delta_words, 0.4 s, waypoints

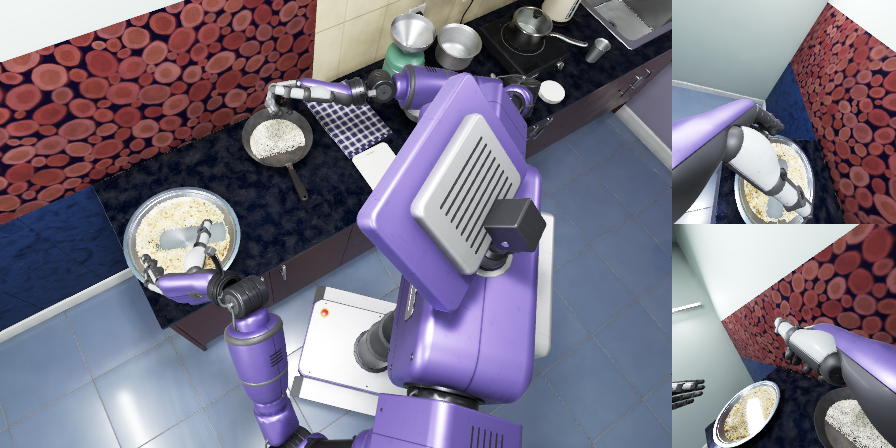R -50 1208 844, -60 46 -66, -80 -23 56, 0, tips 112 167 139, 40 141 183, 9 148 195, -23 137 185, -55 120 159. L -343 1233 445, -29 46 84, 82 -33 46, 168, tips 26 18 216, 37 -182 218, 7 -183 219, -22 -184 213, -49 -181 180. Camera 1549, 8 92 39, 100 -9 0

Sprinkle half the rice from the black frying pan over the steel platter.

R left 12 down 85 near 61 tipaway 10 ccw 11t500500500i500501500m500500500r500500500l500500500 L right 0 tipaway 0
